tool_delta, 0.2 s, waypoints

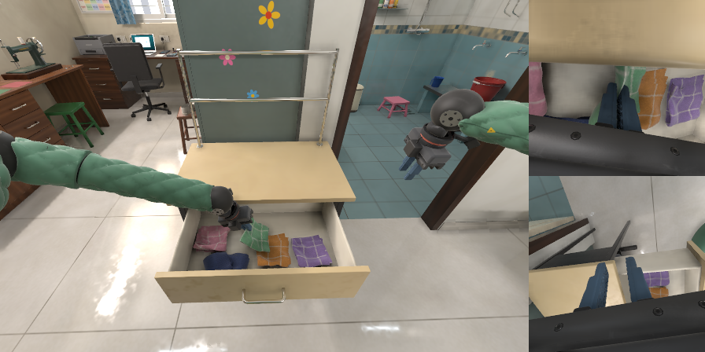R 419 393 497, -1 98 20, 3 20 -98, 25. L -65 663 500, 36 91 20, 93 -35 -10, 3. Base. Head 0 39. Camera 1365, 0 64 77, 100 0 0

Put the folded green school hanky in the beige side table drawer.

R500500500 L500499500500500499502 B500500500
